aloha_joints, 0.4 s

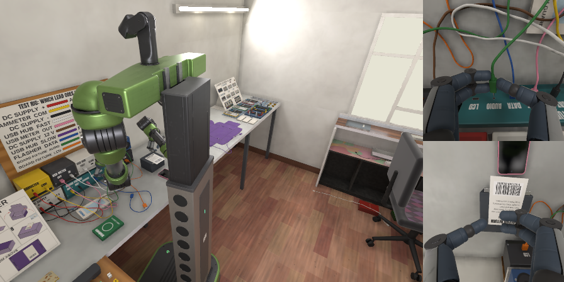R joints 21 -15 132 -39 -101 -118, 318 -386 928, 0 0 -100, 11 99 0, 19, tips 0 -19 130, 12 18 130, -12 18 130. L joints -46 24 74 -40 -107 -74, 498 -104 866, 8 -3 -100, 38 92 0, 6, tips 0 12 127, 12 -11 129, -12 -11 130. Torso joints 663. Base. Camera -447 716 1757, 28 -82 -50, -94 -33 2
[-0.800, 0.426, 1.286, -0.705, -1.874, -1.296, 0.05, 0.000, 0.012, 0.127, 0.012, -0.011, 0.129, -0.012, -0.011, 0.130, 0.367, -0.265, 2.301, -0.686, -1.771, -2.062, 0.15, 0.000, -0.019, 0.130, 0.012, 0.018, 0.130, -0.012, 0.018, 0.130, 0.663, 0.000, 0.000, 0.000]

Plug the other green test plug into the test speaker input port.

[-0.772, 0.530, 1.028, -0.675, -1.753, -1.206, 0.00, 0.000, 0.007, 0.125, 0.012, -0.008, 0.128, -0.012, -0.008, 0.128, 0.368, -0.265, 2.302, -0.685, -1.771, -2.062, 0.16, 0.000, -0.019, 0.130, 0.012, 0.017, 0.130, -0.012, 0.018, 0.130, 0.663, 0.000, 0.000, 0.000]
